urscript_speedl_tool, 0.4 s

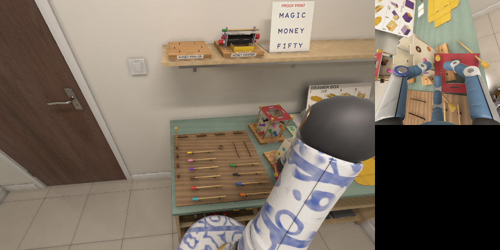R 491 606 391, 65 63 42, -33 74 -58, 29, tips 0 -23 146, 19 11 146, -19 11 146. Base. Head -2 43. Camera 1563, 0 68 73, 100 0 0

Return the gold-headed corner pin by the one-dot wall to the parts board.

speedl(in_tool([0.000, 0.001, 0.046, -0.06, -0.07, 0.01]), a=5)
rq_move(217)
set_thumb([0.000, 0.005, 0.001])
set_index([-0.010, -0.006, -0.002])
set_middle([0.005, -0.004, -0.001])
set_base([0.000, 0.000, 0.000])
set_head([0.00, 0.00])
